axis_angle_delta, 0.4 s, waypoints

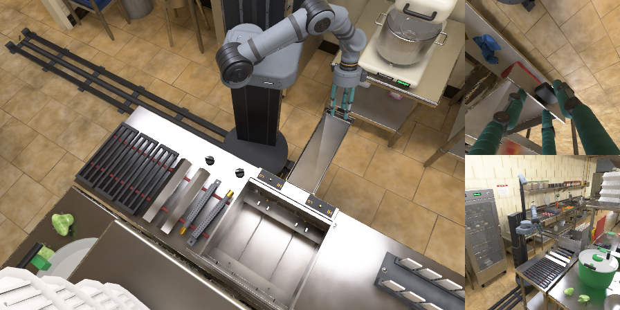R 98 403 944, 38 10 -92, -90 27 -34, 48. Base. Camera 904 242 2072, -41 -18 -89, -26 96 -8

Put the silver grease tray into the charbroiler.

position: 0.9 -0.3 -0.1; rotation: -0.01 -1.00 -0.02 1.8; gripper: 3.6
base: 0.0 0.0 0.0
